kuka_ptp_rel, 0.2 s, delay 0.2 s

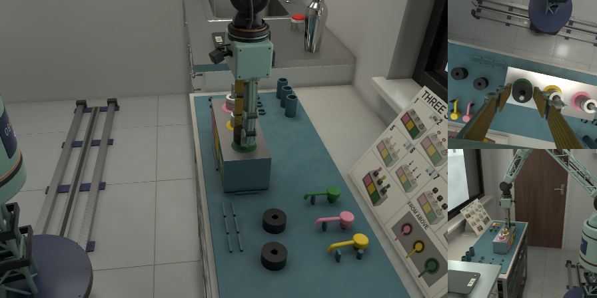R joints 23 44 105 -1 31 165, 730 -295 169, -1 0 -100, 12 99 -1, 65. Torso joints 224. Base. Camera 413 -1088 716, 26 77 -58, 95 -31 0

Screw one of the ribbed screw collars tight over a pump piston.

PTP_REL {A1 0.03, A2 0.06, A3 0.08, A4 -0.03, A5 -0.27, A6 -17.56}
